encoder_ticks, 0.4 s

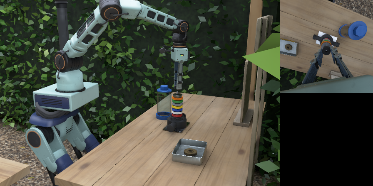R joints 16 44 57 86 -38 71 -163, 535 186 989, -1 0 -100, -49 87 0, 30. Torso joints 337. Base. Camera 877 -1240 1344, -34 90 -26, 93 35 -1
2232,2549,2702,3031,1617,2861,195,30,337,0,0,2048

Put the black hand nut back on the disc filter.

2230,2553,2696,3039,1611,2849,199,0,337,0,0,2048
